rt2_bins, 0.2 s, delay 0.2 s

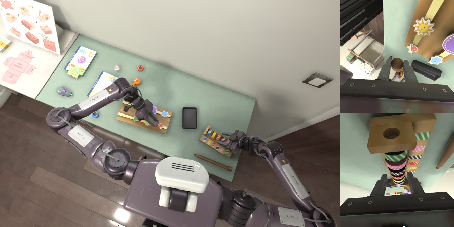R 384 -172 70, 14 63 -76, -98 22 0, 47. L 334 201 117, -30 -69 -66, 89 6 -45, 28. Base. Camera 81 33 1151, 30 10 -95, 33 -94 1

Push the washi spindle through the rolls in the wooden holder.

0 108 110 146 130 127 134 146 128 128 128 128 128 128 210 128 128 128
